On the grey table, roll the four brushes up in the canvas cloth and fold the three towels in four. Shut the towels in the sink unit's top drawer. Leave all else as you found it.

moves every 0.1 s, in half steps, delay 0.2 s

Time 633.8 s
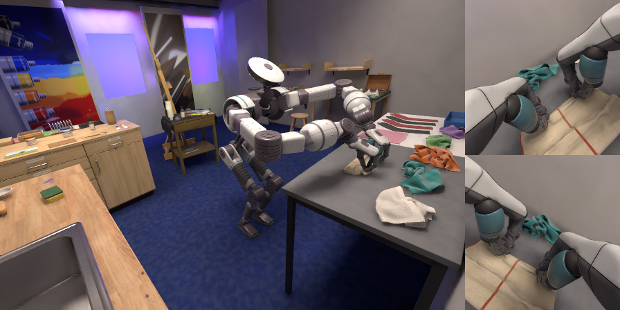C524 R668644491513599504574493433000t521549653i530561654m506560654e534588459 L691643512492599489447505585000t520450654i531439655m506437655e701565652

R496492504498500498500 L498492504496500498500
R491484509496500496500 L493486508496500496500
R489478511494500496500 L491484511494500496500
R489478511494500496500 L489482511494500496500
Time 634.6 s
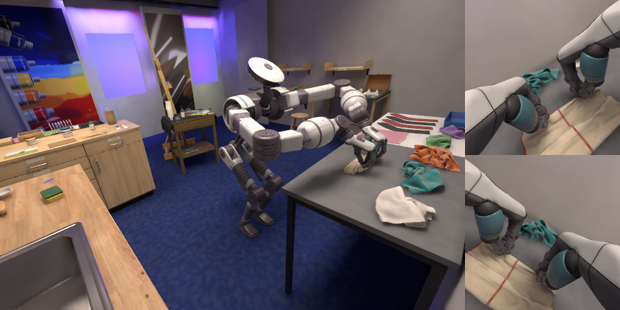C524 R665638494516599500574488433000t521549654i530561654m506560654e533587458 L689639514496598483448513584000t520450654i531439655m506437655e701566657

R485488517494500496500 L487490517494500496500
R485490517496500496500 L487492515494500496500
R487492517496500496500 L485494515494500496500e497502520
R485494517494500498500 L487496515494500496500e497500520
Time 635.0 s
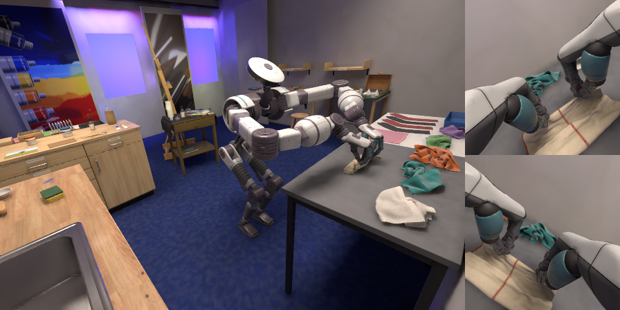C524 R662635497520598496573482434000t521549654i530561654m506560654e531585458 L686636518500598478448519583000t520450654i531439655m506437655e700568663

R485496517494500498500 L487498517494500496500
R485498519494500496500 L487498517494500496500
R485500517494500496500 L485500517494500496500
R485500517496500496500e496500500 L487502515496500496500
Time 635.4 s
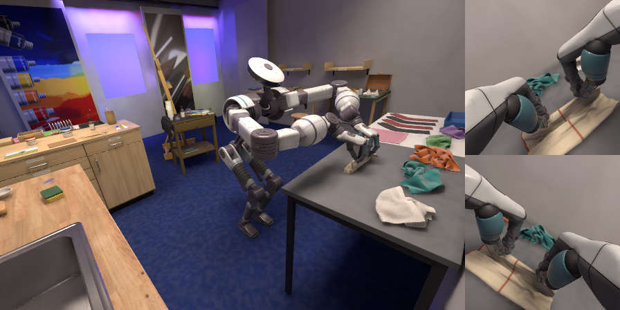C524 R660634500522597492572478435000t521549654i530561654m506560654e530585458 L683635521503597475449523583000t520450654i531439655m506437655e700568666

R489500511e498494500 L491502509498500496500
Re500494500
hold
hold
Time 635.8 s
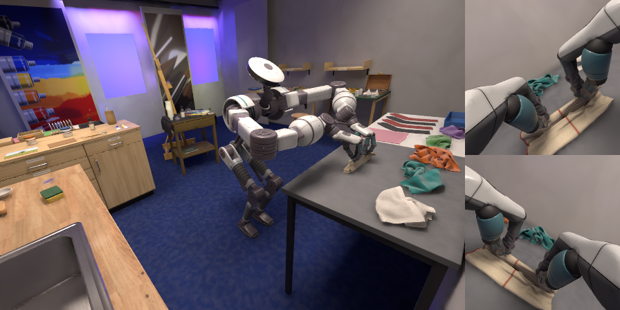C524 R657634503525596490572475435000t521549654i530561654m506560654e529585458 L681635523506596472449527582000t520450654i531439655m506437655e699570669

hold
R496500506498500500500 L496500506498500500500
R489502513496500498500 L489502511496500498500
R487504517494500496500 L487504515494500496500
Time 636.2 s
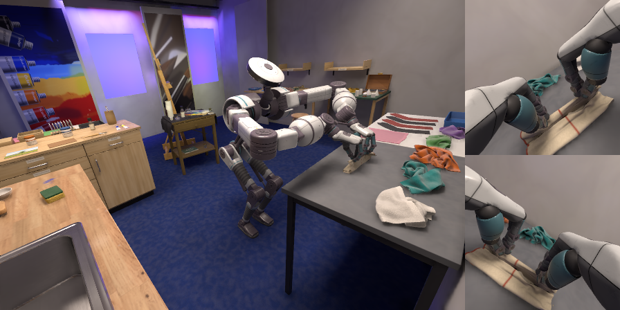C524 R657634503525596490572475435000t521549654i530561654m506560655e530585458 L681635523506596472449527582000t520450654i531439655m506437655e699570669

R487506515494500496500 L489504515
R489508513 L489506513496500498500
R489510513496500498500 L489508511496500496500
R489510513496500498500 L489510511496500496500
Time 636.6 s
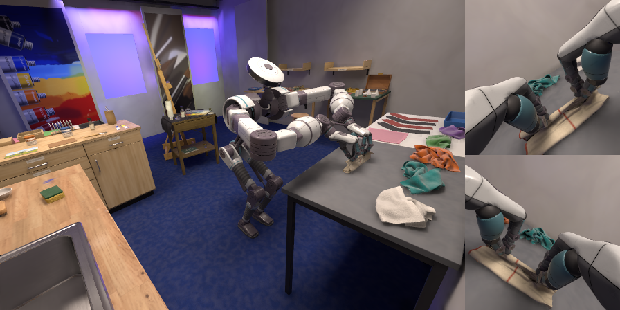C524 R654635506528595486571470436000t521549654i530561654m506560655e529587458 L679636526508595469450531581000t520450654i531439655m506437655e699573673

R489512513496500496500 L489510511496500496500
R489512513496500496500 L491512511496500498500
R491514511496502496500e502506500 L491514509494500498500
R491514509496500498500 L491514509494500498500
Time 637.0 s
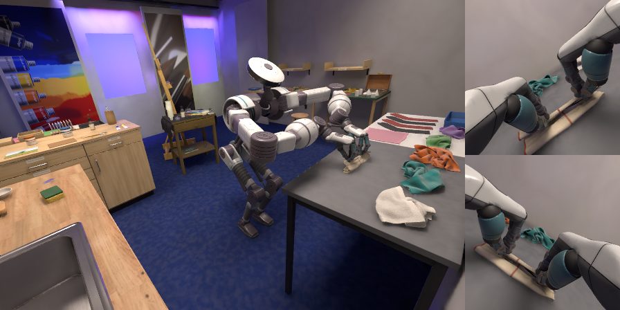C524 R652637509530594484570466437000t521549654i530561654m506560655e529590458 L677638528511593466451535580000t520450654i531439655m506437655e698575675

R493518510496500498500 L491516509496500496500
R493518508494500498500 L493516508496500496500
R494518506496500498500 L494518506496500498500
R496512504498500498500
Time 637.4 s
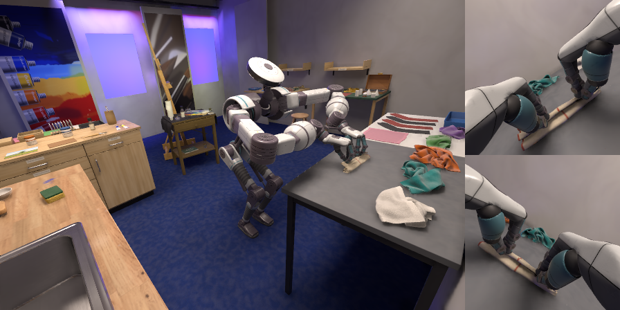C524 R651640511532593481569463438000t521549654i530561654m506560655e530591458 L675641530513592463452538579000t520450654i531439655m506437655e698577676

hold
hold
hold
hold
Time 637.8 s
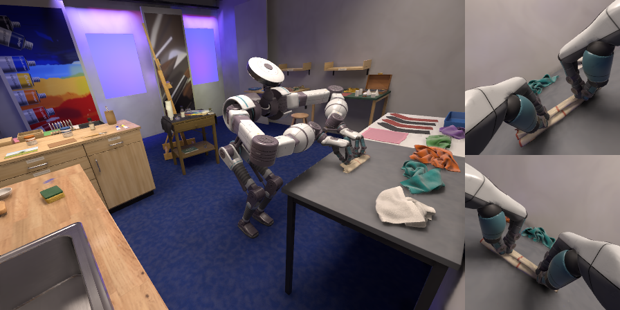C524 R650642511533592480569462439000t521549654i530561654m506560655e530593458 L675642530514591462452540578000t520450654i531439655m506437655e698579677

hold
L498502502502500500500e502490500
R498500502502500502500 L496502506504500502500
R496500504504500504500 L494500506506500504500
R496500504504500504500 L495498508506500504500
R498500504504500502500 L495500508506500504500
